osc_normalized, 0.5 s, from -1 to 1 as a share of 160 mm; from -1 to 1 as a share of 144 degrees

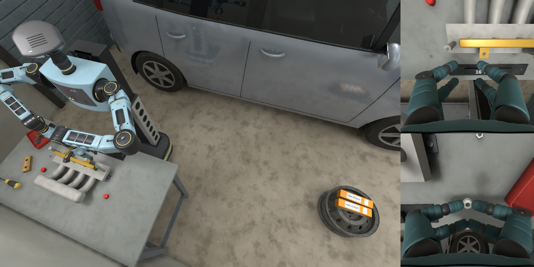R 294 -247 864, 0 0 -100, -2 -100 0, 10, tips 19 -12 108, 19 14 109, -19 7 108, -19 -6 108. L 345 116 1001, 0 0 -100, -2 -100 0, 32, tips 19 24 131, 19 -24 131, -19 -24 131, -19 24 131. Base. Camera 501 870 1950, -42 -21 -88, -33 94 -6

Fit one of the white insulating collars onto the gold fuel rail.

[0.087, 0.299, 0.327, 0.000, 0.000, 0.000, 1.00, 0.000, 0.000, 0.000, 0.000, 0.000, 0.000, 0.000, 0.000, 0.000, 0.000, 0.000, 0.000, 0.000, 0.000, 0.000, 0.000, 0.000, 0.000, 0.43, 0.000, 0.000, 0.000, 0.000, 0.000, 0.000, 0.000, 0.000, 0.000, 0.000, 0.000, 0.000, 0.000, 0.000, 0.000]
